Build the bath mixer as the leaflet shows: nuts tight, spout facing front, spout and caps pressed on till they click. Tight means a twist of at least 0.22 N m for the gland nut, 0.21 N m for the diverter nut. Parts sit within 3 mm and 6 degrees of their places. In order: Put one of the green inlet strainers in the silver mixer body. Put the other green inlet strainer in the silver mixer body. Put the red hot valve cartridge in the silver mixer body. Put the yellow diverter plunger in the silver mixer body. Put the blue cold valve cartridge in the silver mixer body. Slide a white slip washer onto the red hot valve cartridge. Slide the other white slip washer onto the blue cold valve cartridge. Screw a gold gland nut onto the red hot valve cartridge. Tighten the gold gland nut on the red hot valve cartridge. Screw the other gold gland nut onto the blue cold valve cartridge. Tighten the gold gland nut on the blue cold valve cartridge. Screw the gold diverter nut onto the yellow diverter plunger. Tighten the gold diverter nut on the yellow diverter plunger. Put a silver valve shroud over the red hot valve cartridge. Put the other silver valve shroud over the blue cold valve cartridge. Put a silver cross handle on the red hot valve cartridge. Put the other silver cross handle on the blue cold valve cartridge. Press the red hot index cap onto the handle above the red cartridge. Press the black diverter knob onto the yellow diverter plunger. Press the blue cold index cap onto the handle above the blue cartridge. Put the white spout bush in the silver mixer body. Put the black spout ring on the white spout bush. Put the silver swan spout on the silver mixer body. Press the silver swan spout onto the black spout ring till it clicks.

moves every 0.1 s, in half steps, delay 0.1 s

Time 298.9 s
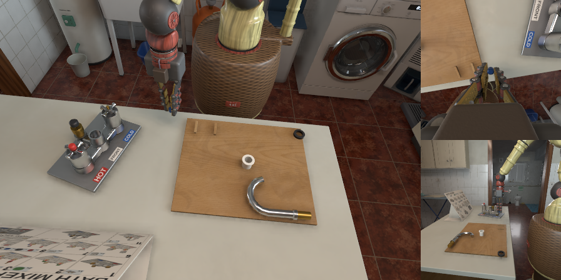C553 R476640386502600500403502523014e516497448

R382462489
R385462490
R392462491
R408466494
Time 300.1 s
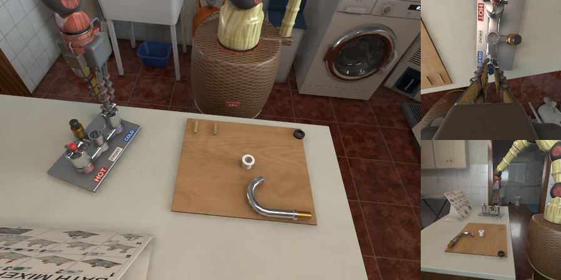C553 R433630381501600501403501523014e496503442

hold
hold
R504496503
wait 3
R504498503
R504502503
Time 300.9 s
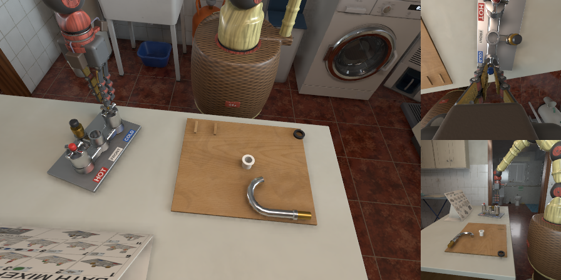C553 R434629382501600501403501523014e496503442

R502506504
R501508502
R501508502
R502508504
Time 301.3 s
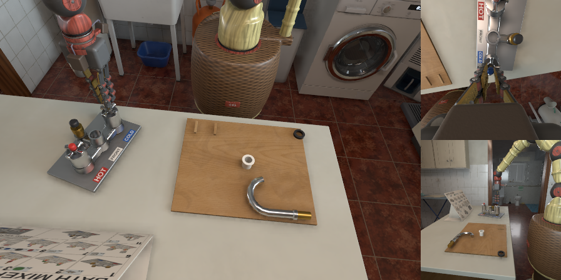C553 R434631382501600501403501523014e495503441

R502506504
R504506503
R503508501
R503508501
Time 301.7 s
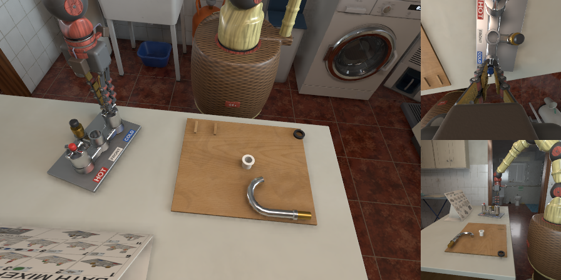C553 R434634382501600501403501523014e495504441

R502508504
R502508504
R504508503
R504510503
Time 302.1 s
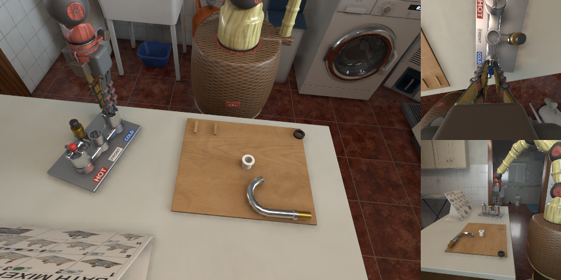C553 R434636382501600500403501523014e494505440

R504514503
R504520503
R504522503
R504526503
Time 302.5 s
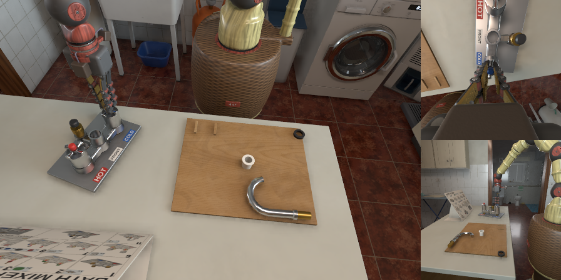C553 R434636382500600500403500523014e494505440

R504532503
R501498502
hold
hold
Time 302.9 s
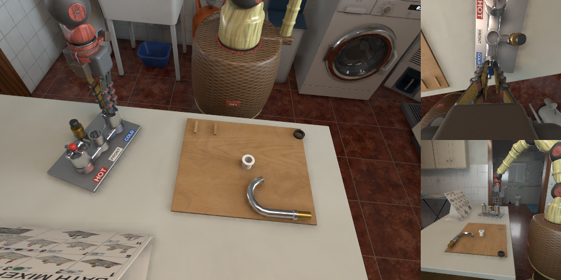C553 R434636382500600500403500523014e493506439

hold
hold
hold
R504498503500500500512
hold
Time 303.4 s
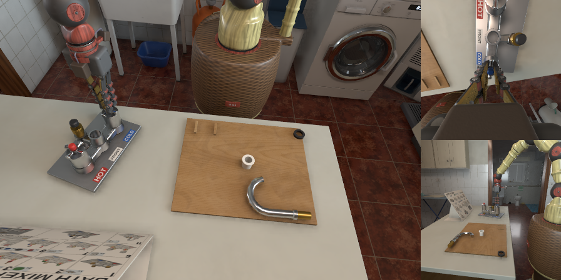C553 R434636382501600501403501523014e494505440

hold
hold
hold
hold
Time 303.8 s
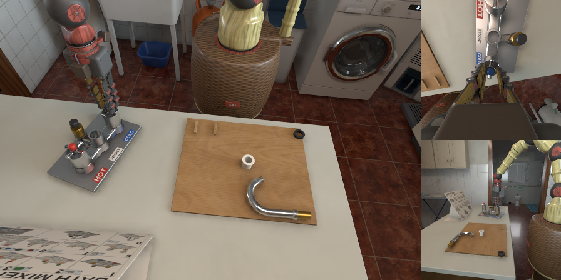C553 R434637382501600501403501523026e494505440

hold
hold
R504480503
R509464500
R527456494500500500500
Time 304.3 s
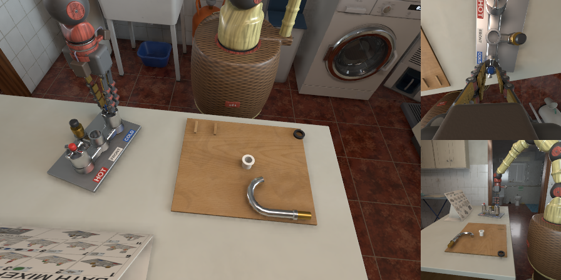C553 R434634382501600501403501523026e494505440

R551462488500500500523
R581482478
R607502471
R622514469
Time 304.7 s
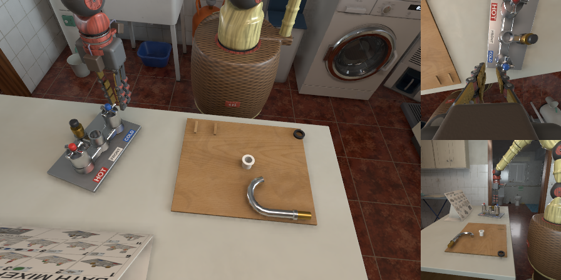C553 R447629378501600501403500523027e502501443

R626516467
R629516468
R630516467
R630516467
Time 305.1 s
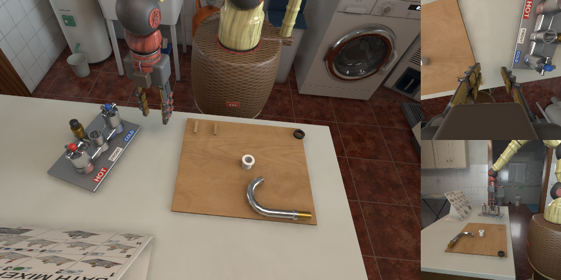C553 R474633371500600501403500523049e513499442

R630518467
R629516465
R629516465
R629516465
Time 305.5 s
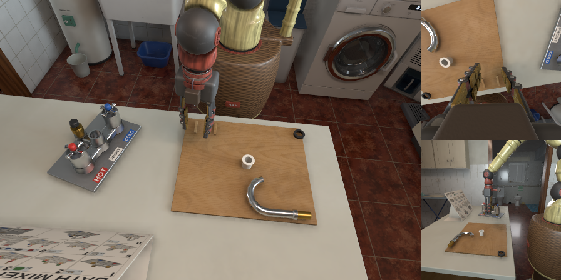C553 R503637363500600501403499523049e522499439

R626516467
R614514471
R600514475
R576520481
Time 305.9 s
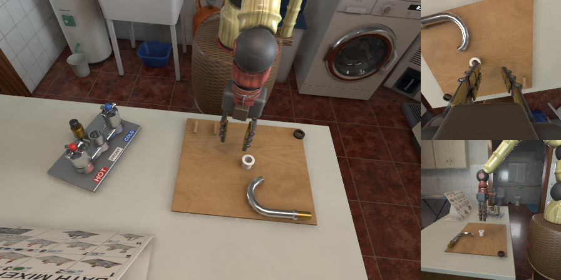C553 R529641357500600501403499523049e532500433

R550526486
R525526495
R506518499
R500508500
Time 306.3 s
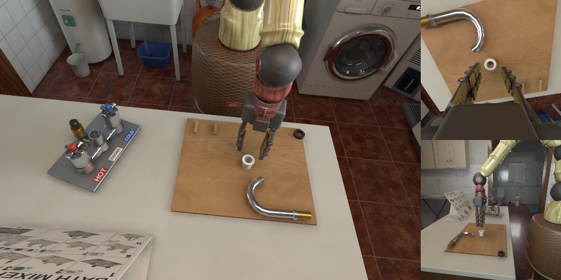C553 R539646354500600501403500523049e536503428

R498502501
hold
hold
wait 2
R496496502
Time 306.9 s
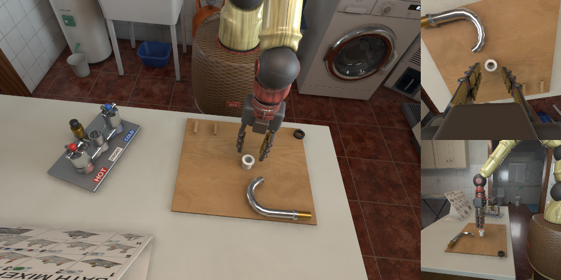C553 R539648354501600501403501523049e536504427

R495496503
hold
hold
hold
R499512503
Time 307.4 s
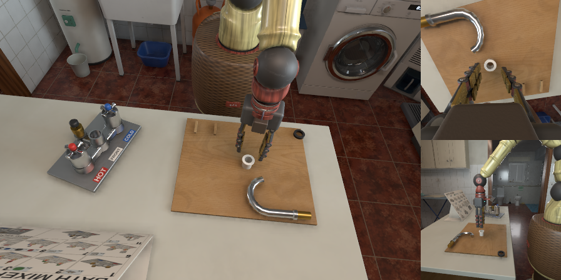C553 R538647354501600501403501523049e536504428

R499528503
R501538502
R501538502
R500532504
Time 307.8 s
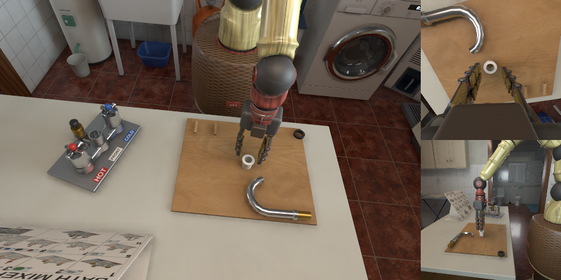C553 R538653354501600501403501523049e536507424

R499520503
R499508503
R497502504
hold
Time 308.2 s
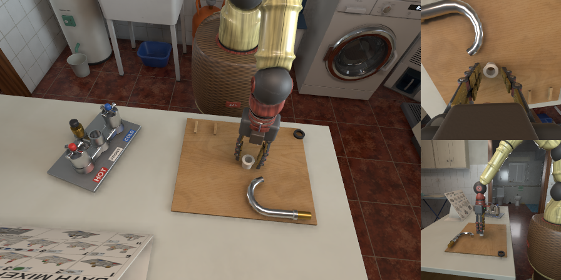C553 R539658354501600501403501523049e536509421

R499498503500500500477
hold
R498496501
hold
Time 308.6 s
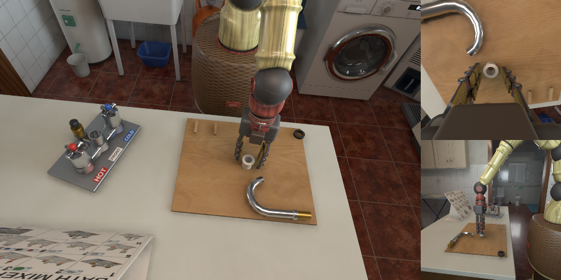C553 R539659354501600501403501523049e536509421

hold
hold
hold
hold
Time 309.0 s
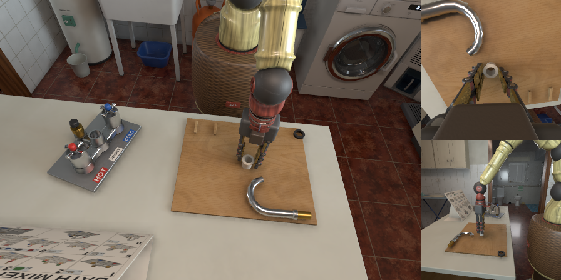C553 R539659354501600501403501523036e536509421

hold
hold
hold
hold
R496484502
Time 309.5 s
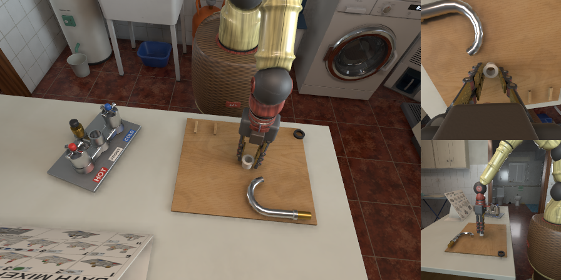C553 R539659354501600501403501523035e536509421

R492470502
R473458506
R450454509
R419460510496500500500
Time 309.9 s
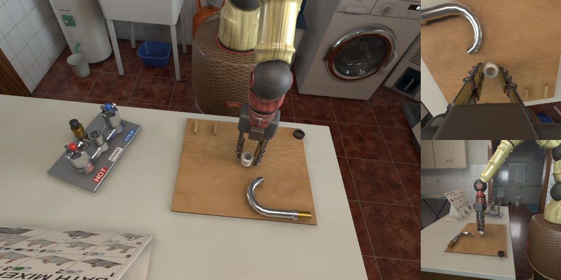C553 R536654355501600501403501523035e535507424

R395470512494500501500
R382476514495500503500
R377476513493500504500
R377478513493500504500
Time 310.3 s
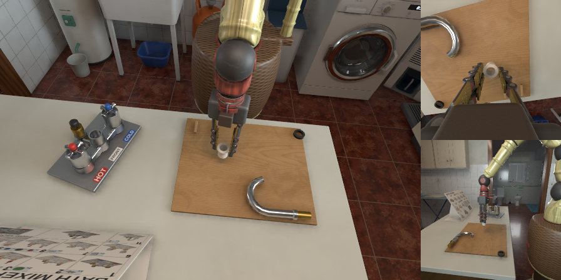C553 R519648356501600497403502523035e527503431

R376478516496500505500
R376476516496500505500
R378476515496500505500
R378476515496500505500
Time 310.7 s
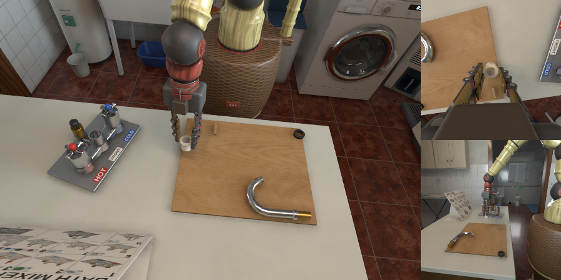C553 R489642359500600492403502523035e517502435

R378476515493502504500
R376476516493502504500
R378476515496500505500
R381476513496500505500
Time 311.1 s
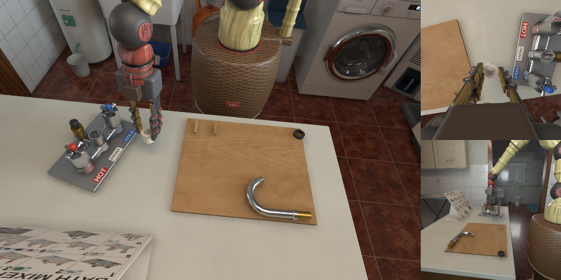C553 R462638362499599488403502523035e507502438

R386476513495500503500
R400480514495500503500
R417482511
R438488507497500504500
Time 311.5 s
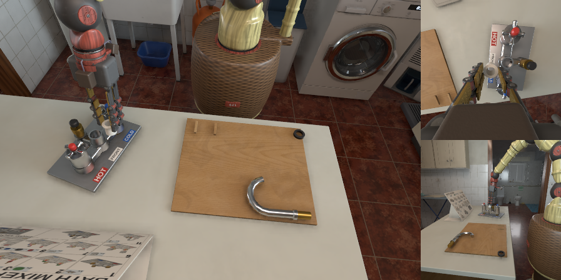C553 R437634364498599484403502523035e497505438

R456496504
R479506503
R493510499
R500506500
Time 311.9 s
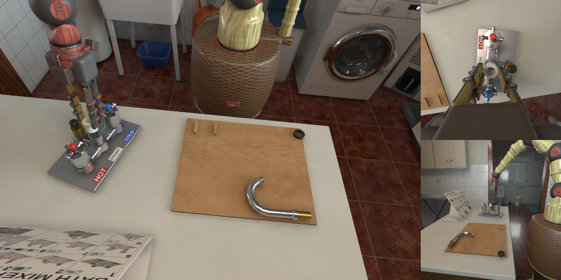C553 R427633365497599483403501523035e492507438

hold
hold
hold
hold
R504498503
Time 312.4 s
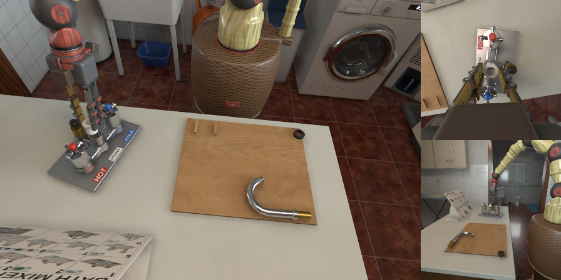C553 R427634365496598483403500523035e491508437

R505498502
R505496502
hold
hold
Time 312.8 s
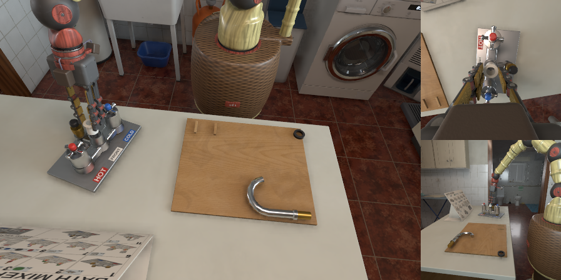C553 R427635365496598483403500523035e492508437

hold
R503498501
R504502503
R504506503
R504508503
R504508503
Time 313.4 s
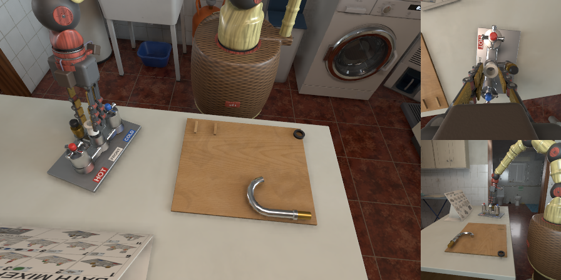C553 R427636365496598483403500523035e491508437

R504508503
R502506504
R503502505502500499500
R501500502508500498500
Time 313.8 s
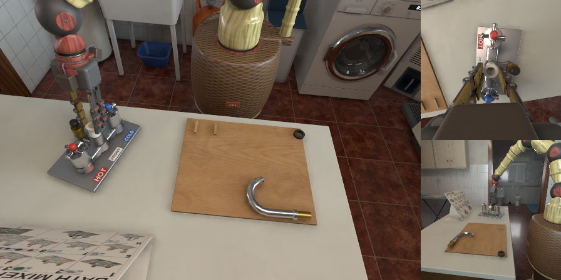C553 R427638365496599483403500523035e491509436

R501500497518500495500
R501502493522500495500
R500502491520500496500
R502500495515500499500
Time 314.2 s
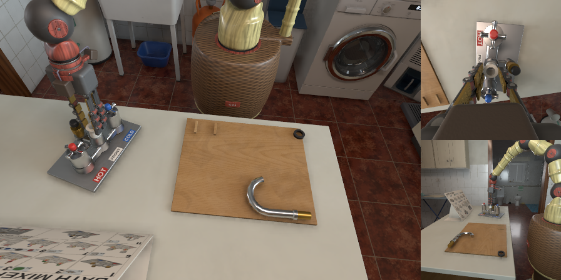C553 R427639364500600494403501523035e488512431

R502498499508500498500
R504498503
hold
hold
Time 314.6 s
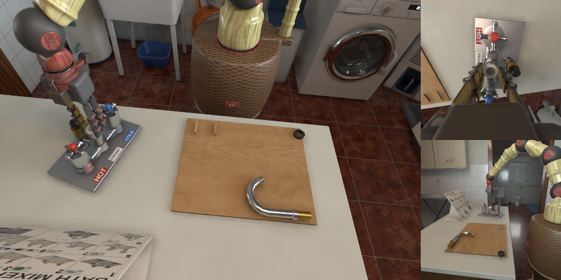C553 R427640363501600502403501523035e487515427

R503498501
hold
R503502501
R504510503
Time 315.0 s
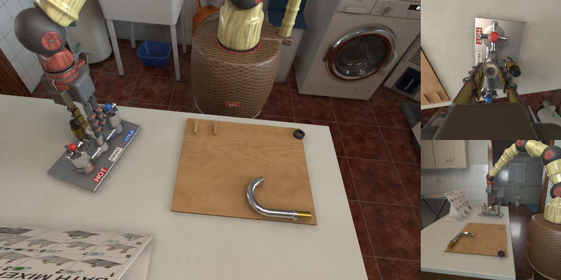C553 R427640363501600502403501523035e487515427

R504518503
R504518503
R504510503
R503502501
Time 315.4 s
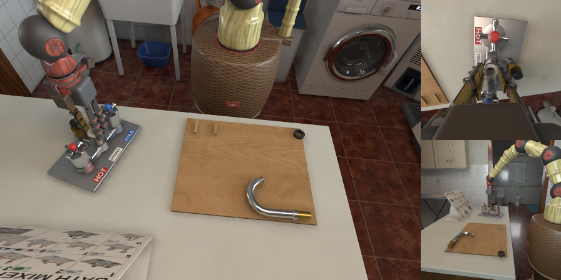C553 R427644363501600502403501523035e486516426

hold
hold
R504496503498500501512
hold
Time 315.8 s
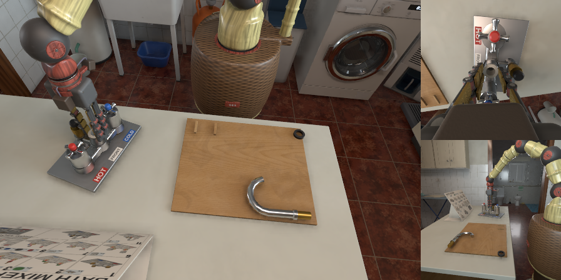C553 R427644363501600502403500523035e485517426

hold
hold
hold
hold
